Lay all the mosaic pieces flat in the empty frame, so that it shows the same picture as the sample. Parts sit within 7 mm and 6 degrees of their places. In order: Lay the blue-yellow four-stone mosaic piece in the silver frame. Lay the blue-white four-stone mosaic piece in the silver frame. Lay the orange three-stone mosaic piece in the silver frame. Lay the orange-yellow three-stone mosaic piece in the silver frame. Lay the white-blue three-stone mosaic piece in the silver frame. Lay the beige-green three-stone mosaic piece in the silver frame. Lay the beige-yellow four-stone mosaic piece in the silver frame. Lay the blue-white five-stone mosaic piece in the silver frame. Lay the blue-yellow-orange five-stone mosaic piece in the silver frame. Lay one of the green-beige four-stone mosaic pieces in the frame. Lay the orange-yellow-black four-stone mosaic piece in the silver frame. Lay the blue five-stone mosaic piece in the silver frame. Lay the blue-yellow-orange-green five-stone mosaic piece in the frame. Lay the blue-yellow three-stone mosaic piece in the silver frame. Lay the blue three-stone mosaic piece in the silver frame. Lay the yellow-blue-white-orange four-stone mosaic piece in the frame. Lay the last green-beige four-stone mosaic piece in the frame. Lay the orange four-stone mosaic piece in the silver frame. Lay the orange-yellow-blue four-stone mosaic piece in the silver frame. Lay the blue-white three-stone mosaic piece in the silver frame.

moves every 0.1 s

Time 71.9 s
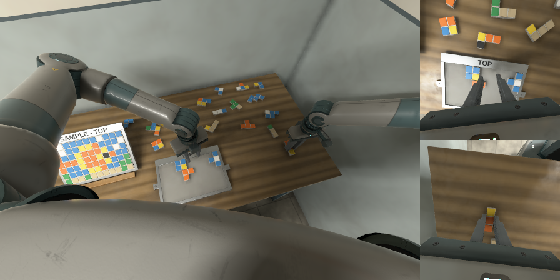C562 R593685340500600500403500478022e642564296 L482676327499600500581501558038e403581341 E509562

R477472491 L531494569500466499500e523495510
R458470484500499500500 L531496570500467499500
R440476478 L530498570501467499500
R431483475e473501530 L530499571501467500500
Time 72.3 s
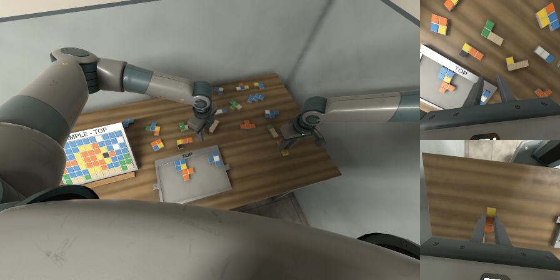C561 R577676335500600500403500477022e640560299 L493675353500600499551501586038e411580345 E509562

R427489473e465507535 L530500570501467500500
R426492472500499500500e460512536 L530501571501467500500
R426494472 L530503570501466500500
R426495471500499500500 L530505568502467500500
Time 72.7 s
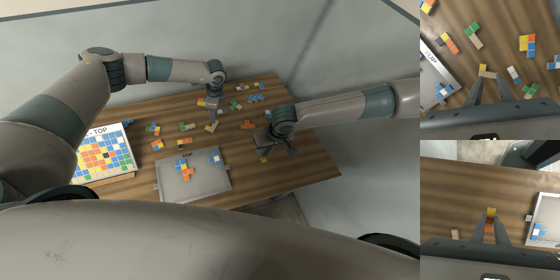C562 R555674326500600500403500476022e627564311 L503675375500600498516502599038e427581347 E509562

R426495472 L527512561502469500500
R426496472 L522519551502472500500
R426497473500499501500 L514522533502478500500
R426498472 L506520517502485500500
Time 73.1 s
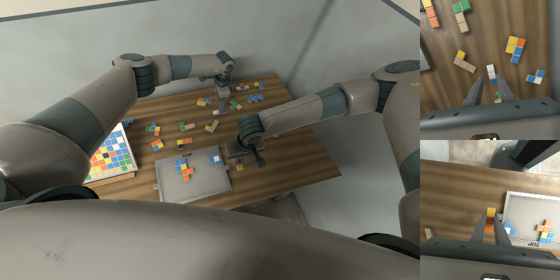C562 R525672315500600500403500475022e606572322 L512682395500600498479502598038e446585346 E509562

R426498472 L501514506502492500500
R426499472500499500500
R426501472
R428504473500499500500
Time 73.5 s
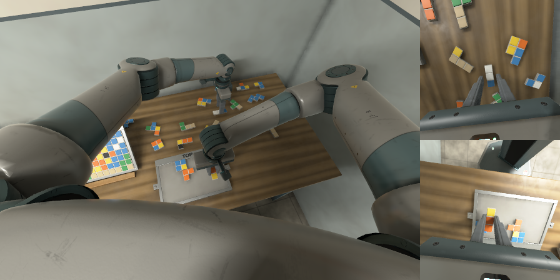C562 R499673306500600500403500474022e580580329 L512685396500600500474500597038e450587345 E509562

R436513476500499501500
R448521480
R467524487
R484521493
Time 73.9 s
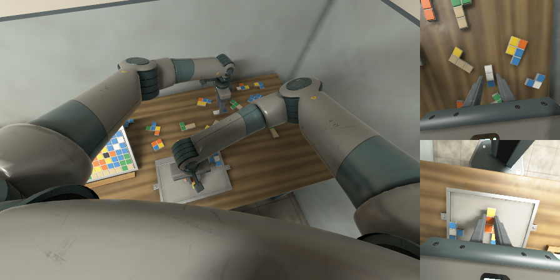C562 R483679300500600500404500474022e560589328 L512685396500600500474500597038e450587345 E509562

R496514497
R500506499
hold
hold
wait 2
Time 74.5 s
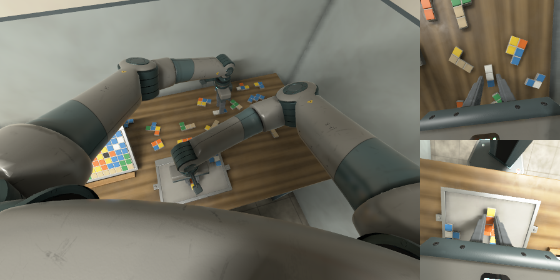C562 R482682299500600500404500474022e558591327 L512685396500600500474500597038e450587345 E509562

R501499499 L501498498
R502499499
hold
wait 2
R501500499 L500501498
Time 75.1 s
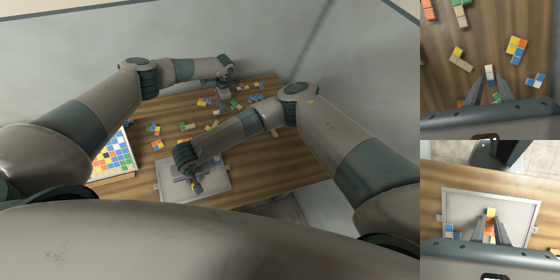C562 R482682299500600500404499474022e559591327 L512685396500600500474500597038e450587345 E509562

R501501498500499499500 L500505498
R501504498 L499509498
R501507499 L499511498
R501509499 L500510498
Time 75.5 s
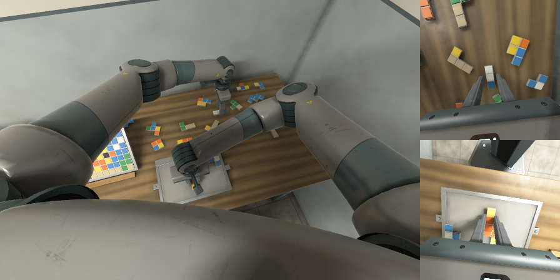C562 R482684299500600500404500473022e558592326 L512687395500600500474500597038e451589345 E509562

R500508500 L500508498
R500505500
R500502500500500501510 L500501499500499500462
R500500499500500501507
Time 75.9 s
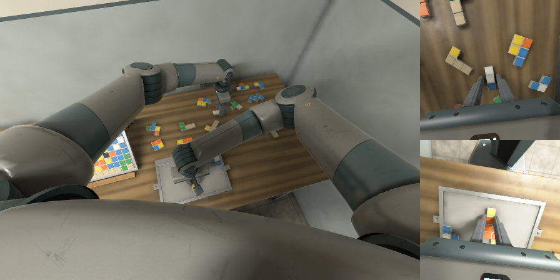C562 R482686299500600500404500473031e558593326 L512690395500600500474500597036e452590344 E509562

hold
R500499499 L500498499
L500497499
R500494499 L500493499
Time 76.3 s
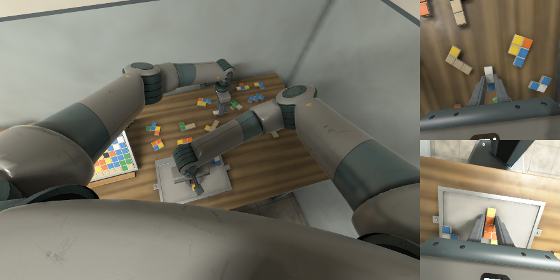C562 R482686299500600500404500473029e558593326 L512690395500600500473500596022e452590344 E509562

R501488500 L500489499
R503480501 L500490498
R509476505501500500508 L500493498
R528476515500499500500
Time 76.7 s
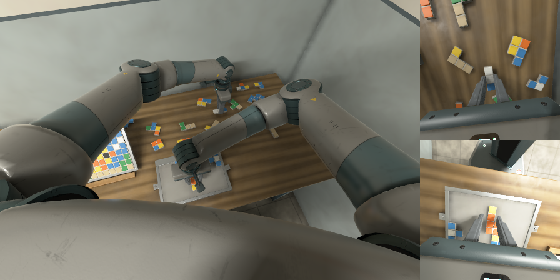C562 R484680301500600500404500473037e560590327 L512687395500600500473500596022e451589345 E509562

R548480527 L500497499
R563486537500498499500 L500488498
R569490539500498500500 L498478494
R567494538500498500500 L487471482
